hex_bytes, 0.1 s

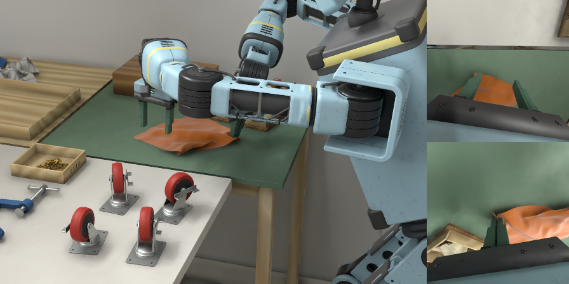R 68 860 1813, -20 94 28, -81 0 -58, 2. L -147 799 1720, -4 100 2, -88 -4 48, 68. Base. Camera 1748, 0 44 90, 100 -1 0

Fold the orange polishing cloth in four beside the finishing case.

8367DA7F57F57E580EFFF7FE7E080081F80581D62B800800800
